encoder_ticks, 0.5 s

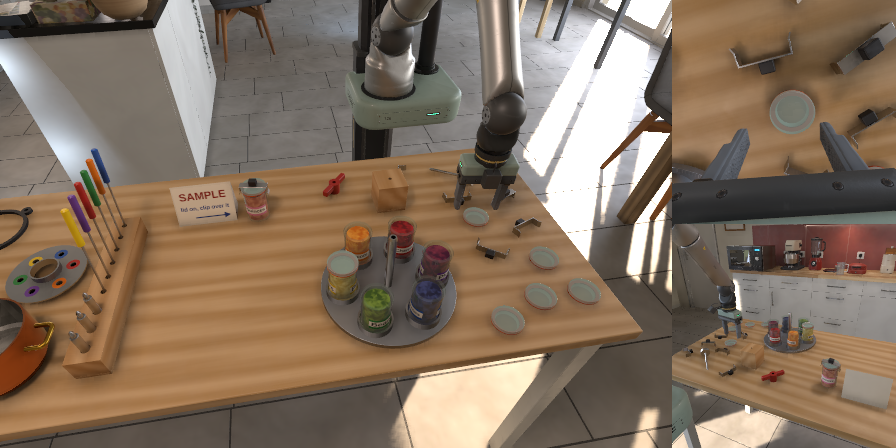R joints -18 38 -12 105 11 39 10, 545 81 62, 0 0 -100, 17 98 0, 75. Torso joints 514. Base. Camera 1168 -326 667, -71 10 -70, 15 99 -2
1842,2476,1915,3240,2178,2490,2160,75,514,0,0,2048

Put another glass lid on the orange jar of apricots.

1829,2489,1921,3251,2183,2466,2172,75,514,0,0,2048
